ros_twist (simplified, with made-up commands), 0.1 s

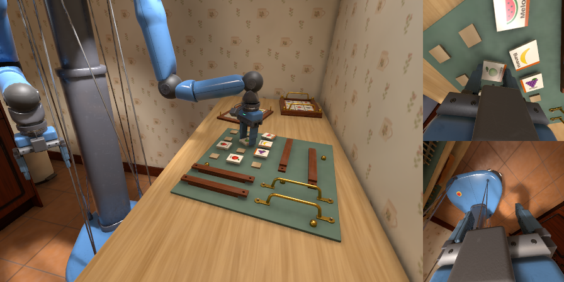R 159 -210 836, 0 0 -100, 0 -100 0, 94. L 394 431 830, 0 0 -100, 99 -15 0, 47. Base. Camera 945 -206 1233, -69 57 -44, 63 77 0

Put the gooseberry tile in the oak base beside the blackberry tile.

right_twist: {linear: {x: 0.000, y: 0.000, z: 0.000}, angular: {x: 0.00, y: 0.00, z: 0.00}}
right_gripper: {position: 0.094}
left_twist: {linear: {x: -0.031, y: 0.019, z: 0.070}, angular: {x: 0.00, y: 0.00, z: -0.26}}
left_gripper: {position: 0.044}
cmd_vel: {linear: {x: 0.000, y: 0.000}, angular: {z: 0.00}}
